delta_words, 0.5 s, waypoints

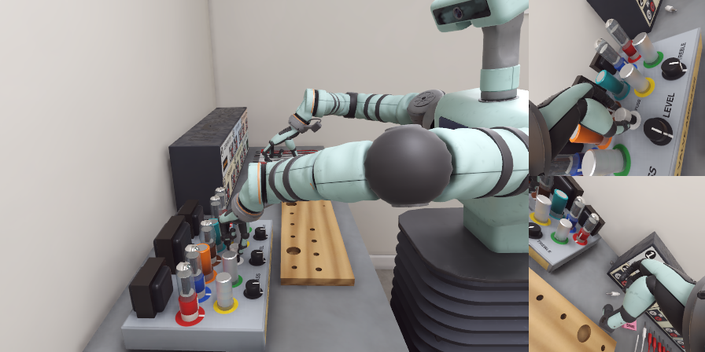R 39 313 950, -1 100 0, -100 -1 4, 33, tips 12 8 92, 12 71 93, 6 36 62. L -78 402 636, 0 100 -1, 81 -1 -59, 10, tips 12 -25 104, 12 -56 106, 6 -37 53. Base. Camera 494, -1 35 94, 100 3 0

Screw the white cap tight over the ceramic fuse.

R right 1 close 1t500501500i500500500m500500500 L away 1 cw 50 close 10t502491498i502512496m500500500 B500500500
